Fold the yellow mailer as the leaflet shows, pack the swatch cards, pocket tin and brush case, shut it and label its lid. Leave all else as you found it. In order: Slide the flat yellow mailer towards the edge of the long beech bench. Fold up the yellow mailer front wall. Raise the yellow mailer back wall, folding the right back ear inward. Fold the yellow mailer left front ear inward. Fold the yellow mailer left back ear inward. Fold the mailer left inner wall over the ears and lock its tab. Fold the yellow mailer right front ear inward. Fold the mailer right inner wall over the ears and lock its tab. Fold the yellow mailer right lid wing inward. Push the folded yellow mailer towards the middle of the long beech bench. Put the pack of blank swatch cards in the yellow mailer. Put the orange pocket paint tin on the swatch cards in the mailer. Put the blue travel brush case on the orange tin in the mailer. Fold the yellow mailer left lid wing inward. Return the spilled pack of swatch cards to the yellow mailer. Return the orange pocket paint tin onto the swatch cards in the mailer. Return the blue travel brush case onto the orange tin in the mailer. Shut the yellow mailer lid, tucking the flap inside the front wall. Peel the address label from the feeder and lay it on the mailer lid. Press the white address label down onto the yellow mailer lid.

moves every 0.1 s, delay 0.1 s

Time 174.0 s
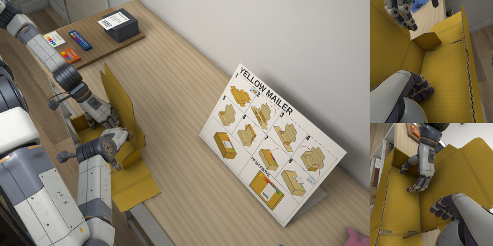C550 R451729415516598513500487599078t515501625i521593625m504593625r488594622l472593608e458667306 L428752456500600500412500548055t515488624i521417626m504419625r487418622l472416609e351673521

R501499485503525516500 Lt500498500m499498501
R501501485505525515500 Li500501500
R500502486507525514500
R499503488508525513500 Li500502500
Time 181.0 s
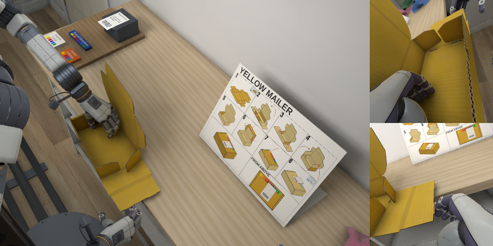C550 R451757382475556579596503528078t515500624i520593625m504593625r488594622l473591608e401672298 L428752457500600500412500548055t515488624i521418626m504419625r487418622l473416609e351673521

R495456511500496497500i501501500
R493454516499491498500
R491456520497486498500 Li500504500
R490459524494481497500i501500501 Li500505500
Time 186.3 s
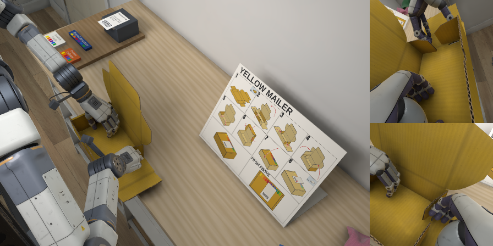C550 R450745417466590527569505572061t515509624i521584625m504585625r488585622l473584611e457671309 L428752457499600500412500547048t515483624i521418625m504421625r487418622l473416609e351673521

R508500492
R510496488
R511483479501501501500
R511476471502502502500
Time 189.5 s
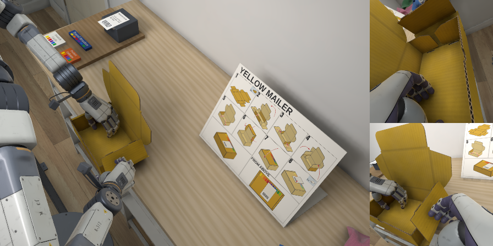C550 R445730402449569552571500570060t515509624i521583626m504585625r488585622l473584611e449652293 L428752457500600500412500547049t515483624i521418625m504421625r487418622l473416609e351673521

R496498513497490497500
R496498513497491496500
R498499511496490495500
R499500509496489495500
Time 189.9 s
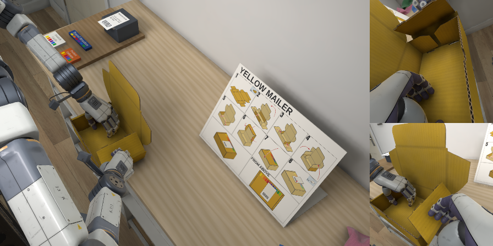C550 R443729407447574542561499579060t515509624i522584626m504585625r488585622l473584611e463650300 L428752457500600500412500547049t515483624i521418625m504421625r487418622l473416609e351673521

R500500508496489495500i500501499
R499500508496489495500
R499500506497492496500
Ri499501500
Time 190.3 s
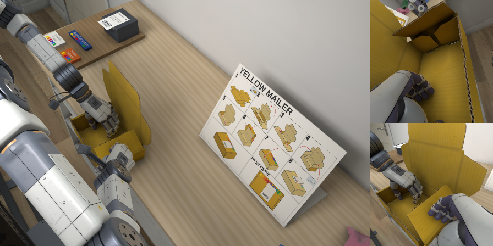C550 R442729410447579530549500587061t515509624i522585625m504585625r488585622l473584611e474646308 L428752457500600500412500547049t515483624i521418625m504421625r487418622l473416609e351673521

hold
hold
Re498502498
Re495504496
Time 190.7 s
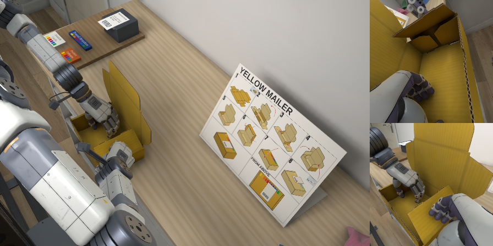C550 R442729410448581527546500589061t515509624i521585625m504585625r488585622l473584611e475646309 L428752457500600500412500547049t515483624i521418625m504421625r487418622l473416609e351673521

Ri500500501e493505495
Re492506495
Re491507494
Re491507494
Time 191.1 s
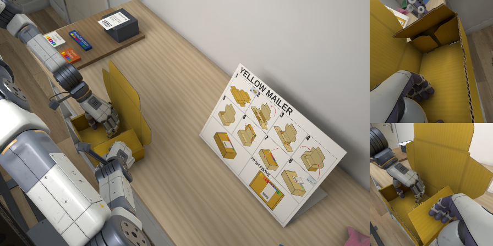C550 R442729410447581527546500589061t515509624i521585626m504585625r488585622l473584611e473647307 L428752457500600500412500547049t515483624i521418625m504421625r487418622l473416609e351673521

Ri500499500e490507494
Re489508494
Ri500499499l501499500e488509494
Rl500503499e487509493
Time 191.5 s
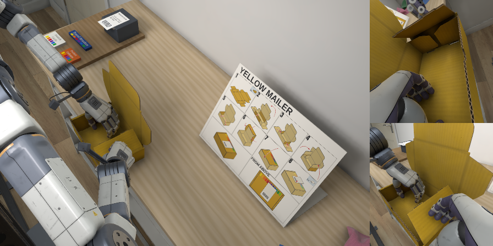C550 R442729410447581527546500589061t515509624i521584626m504585625r488585622l473584611e469650305 L428752457500600500412500547049t515483624i521418625m504421624r487418622l473416609e351673521

R500500501500499500500e485510493
Re483512493
Re480514493
Ri500501500e479514493
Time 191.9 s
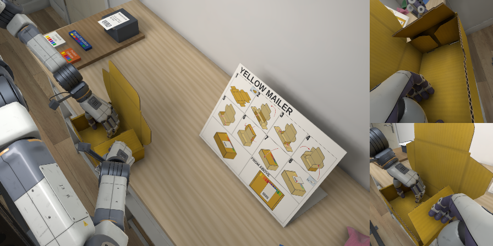C550 R442729410447581527545500589060t515509624i521584625m504585625r488585622l474583611e463654302 L428752457500600500412500547049t515483624i521418625m504421624r487418622l473416609e351673521

R501501501
hold
hold
R502499508495485492500t500504500i500496501m500496500r500497500e508510512
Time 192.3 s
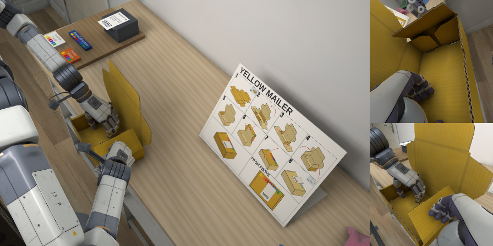C550 R442729410447581527545500589060t515509624i521584625m504585625r488585622l474584611e458658300 L428752457500600500412500547049t515483624i521418625m504421625r487418622l473416609e351673521

R502498515491471484500t500506500m500498500r500496500l499499499
R502500521491463479500t501518498i500490499m500495499l499499499
R501505521494463477500t502530494i500484498m500492499l499500498
R500509518499463476500t499497500i500502500m500498500l499502499
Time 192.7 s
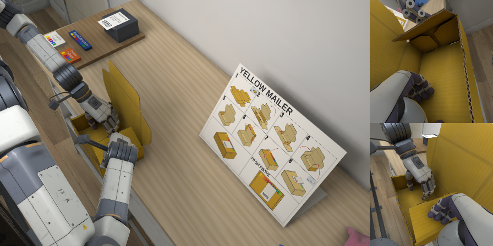C550 R443729414458591504515502599049t516516624i521579625m504582625r488582622l474580611e463664308 L428752457500600500412500547049t515483624i521418625m504421625r487418622l473416609e351673521

R500512513505465479500i500507501l499503498
R501514510507468484500m500506502l499501499
R502515508507473488500m500506501
R502510506504483493500m500507502
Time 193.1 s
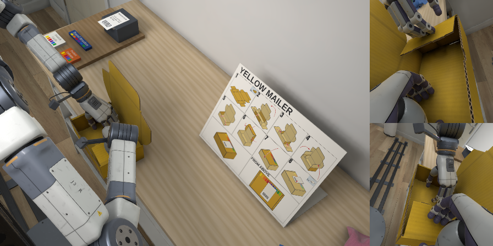C550 R444733419488599495466501594048t515515624i521579625m504576624r488581622l472583610e467672320 L428752457500600500412500547049t515483624i521418625m504421625r487418622l473416609e351673521

Rm500506501
hold
hold
hold
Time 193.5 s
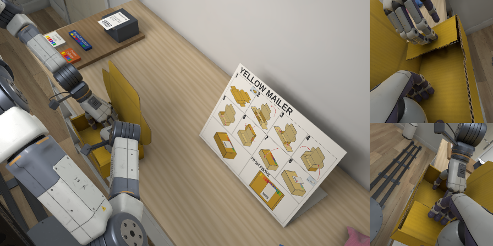C550 R445736421495600498453500588053t515513624i521580625m504582625r488581622l472582609e469672322 L428752457500600500412500547049t515483624i521418625m504421625r487418622l473416609e351673521

R500506501503497499500t500505500i500495500m500496500r500495500l500496500
R500512502505493499500m500495500
R500516502505492499500t500505500i500495500m500495500r500495500l500496500
R500517503504494499500t500504500i500495500m500495500r500495500l500496500
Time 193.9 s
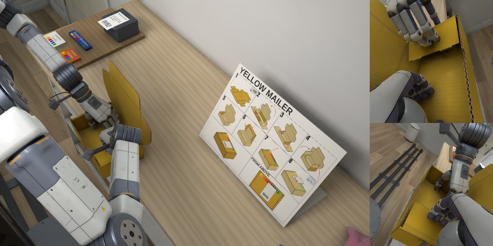C550 R445738421496600502447496585046t515517624i521576626m504579625r488577622l472579609e468672322 L428752457500600500412500547049t515483624i521418625m504421625r487418622l473416609e351673521

R500517501500497499500t500504500i500495500m500495500r500495500l500495500
R501517500497499498500t500499500i500498500m500499500r500495500
R502516499496500497500t501507499i500498499l501496500
R502515499496500497500m500501500
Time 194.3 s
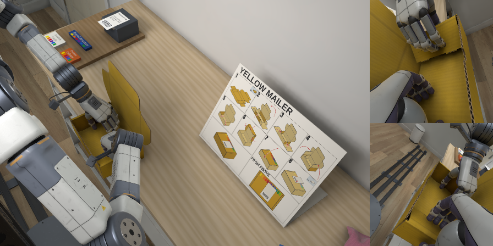C550 R445745421499600502444498583040t515518624i521572625m504574625r488571622l472574609e468675324 L428752457500600500412500547049t515483624i521418625m504421625r487418622l473416609e351673521

R502511498499500500500t501508499i500496500m500498500r500497500l500497500
R503506497503500503500t500505500i500496500
R503502496506500505500t500505500i500495500m500497500l500498500
R503500496508500505500t500507499i500494499m500497500l500497500
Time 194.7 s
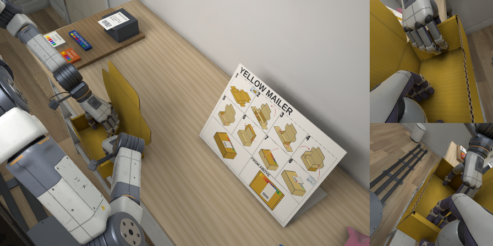C550 R445748420498600503444496583033t515524624i521570625m504573625r488569622l472571609e467675324 L428752457500600500412500547049t515483624i521418625m504421625r487418622l473416609e351673521

R503499496508500506500t500507499i500492499m500496500r500497499l500497500
R504499496508500506500t500508498i500491498m500496499l500497500
R504499496507500505500t501508498i500491498m500496499r500497499l500497500
R504499497507501504500t501509498i500491498m500497499l500497500
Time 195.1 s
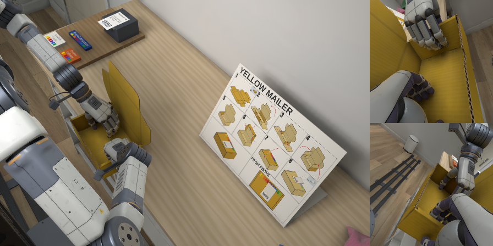C550 R446748419490598514444483581024t515529623i521567625m504569625r488567621l472567609e467672320 L428752457500600500412500547049t515483624i521418625m504421625r487418622l473416609e351673521

R503498497506501504500t501508498i500491498m500497500r500499500
R503498498506500504500t501509498i499490498r500499500
R503499499t501510497i499489497m500496499r500498500l500498500
Rt501511497i499487496m500495499
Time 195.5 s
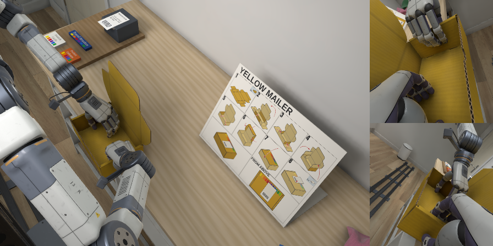C550 R447747418485596523446473580018t515533623i521565625m504567625r488566621l472565609e465671317 L428752457500600500412500548049t515483624i521418625m504421625r487418622l473416609e351673521

Rt501512497i500486496
Rt501513496i500485495m500495498r500498499l501498499
Rt501515495i499485495m500494498r500497499l501497499
R501500500499500499500t501517495i499484495l501498500
R500502501494500496500t501518494i499483495l500499500
